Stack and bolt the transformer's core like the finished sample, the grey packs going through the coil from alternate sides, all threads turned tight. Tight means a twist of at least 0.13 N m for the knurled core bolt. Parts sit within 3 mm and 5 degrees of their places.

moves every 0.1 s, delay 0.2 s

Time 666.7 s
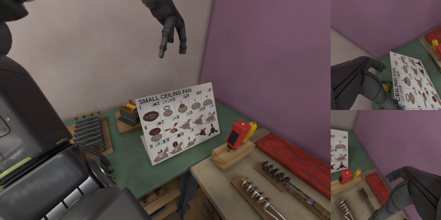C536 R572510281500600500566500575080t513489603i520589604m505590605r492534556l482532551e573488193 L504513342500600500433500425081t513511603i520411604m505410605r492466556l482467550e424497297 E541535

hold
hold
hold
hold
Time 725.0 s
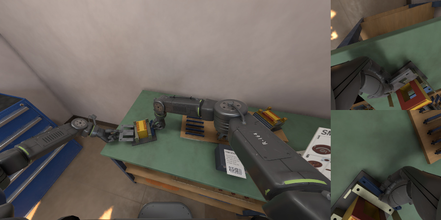C546 R479641351430570486569572511001t513533604i521546605m506546605r491536547l482535543e551570310 L433639340598505520503401510000t513468605i521456606m506454605r491464547l482465542e380581265 E500546

R498499496 L505499501
R498499496500499501500 L505500500500499500500
R497499497 L506500499500498500500
R496499497500498500500 L507500498500497500500t503480492m499507497
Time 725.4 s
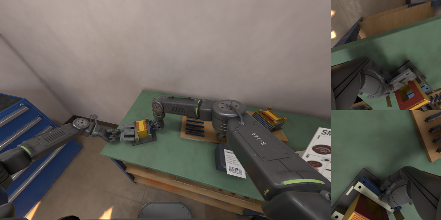C546 R478641350430570486569572511001t513533604i521546605m506546605r491536547l482535543e550571310 L435640340598504520502401510000t513468605i521456606m506454605r491464547l482465542e380581265 E500546

R496500498500497500500 L507499498500497500500
R496500498500496500500 L507499497500497500500
R495500498500496500500 L506499497500497500500
R495500498500496500500 L507500497500496499500
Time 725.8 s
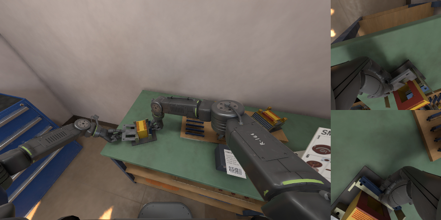C546 R476641350430570484569572512001t513533604i521546605m506546605r491536547l482535543e549571310 L437640340597505523502401511001t513468605i521456606m506454605r491464547l482465542e380581265 E500546

R496500498500496500500 L506500498
R497500498 L507500498501497500500
L508499499
L508499500
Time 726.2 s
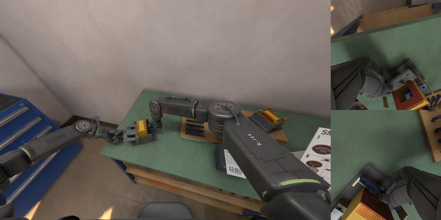C546 R475642349431570481568572515001t513533604i521546605m506546605r491536547l482535543e546572310 L438640340596504526502401511001t513468605i521456606m506454605r491464547l482465542e380581264 E500546

L508499500
L508499501
L508499501
L508499501
